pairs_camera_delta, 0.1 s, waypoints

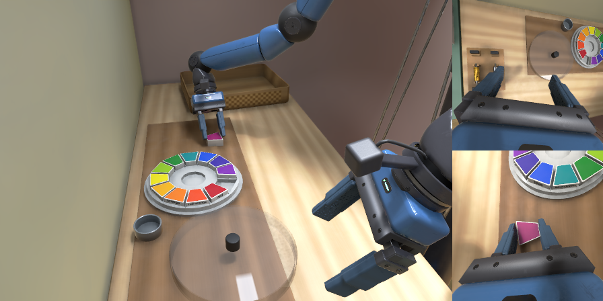R -37 -49 1015, 19 98 -9, -96 16 -22, 45. L 130 114 410, -50 64 59, 6 -65 76, 94. Base. Camera 528, -3 -85 -52

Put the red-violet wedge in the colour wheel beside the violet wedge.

R: position x=-1 y=-15 z=-10 grip=-5 | L: position x=+0 y=+0 z=+0 | base forward=-1 left=+0 turn_left=+0.0
